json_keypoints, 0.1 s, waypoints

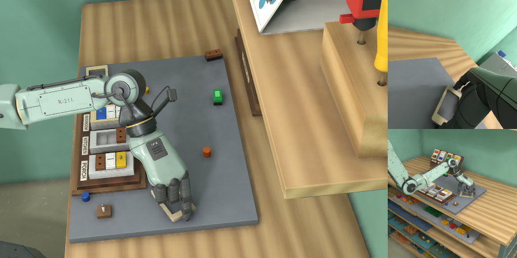R 603 -269 35, 0 0 -100, 28 -96 0, 64, tips 20 0 149, 20 115 151, 8 53 81, -13 48 73. Camera 460 -1171 1071, 16 72 -68, 96 -26 -5
{"arm": {"points": [602.8, -268.4, 155.2, 591.2, -228.0, 35.2, 614.7, -309.1, 35.3], "thumb": [19.5, 0.1, 148.6], "index": [19.5, 114.6, 150.7], "middle": [7.9, 52.6, 81.1], "ring": [-13.2, 48.5, 73.0]}}

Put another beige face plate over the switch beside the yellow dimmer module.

{"arm": {"points": [589.1, -253.2, 202.9, 574.7, -221.6, 82.9, 603.7, -284.9, 82.9], "thumb": [20.3, 11.3, 149.5], "index": [20.2, 104.1, 152.3], "middle": [7.9, 53.1, 76.9], "ring": [-13.2, 49.6, 69.4]}}
